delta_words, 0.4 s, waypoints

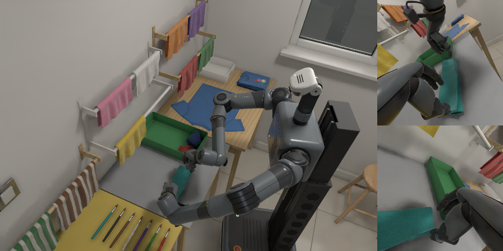R 84 1254 1029, -4 100 5, -43 -6 90, 44, tips 16 17 124, 26 77 125, 6 77 125, -15 77 121. L 7 1264 844, 0 98 22, -4 22 -98, 43, tips 16 -17 123, 26 -77 124, 6 -77 124, -15 -77 121. Base. Camera 1346, 5 68 73, 100 -7 0

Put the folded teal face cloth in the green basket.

R left 18 up 4 away 6 tipnear 10 cw 23 tipright 3 open 1t500499500i500500500m500501500r500500500 L left 14 down 18 away 4 tipnear 2 cw 27 open 1t500500500i500500500m500500500r500500500 B500500500
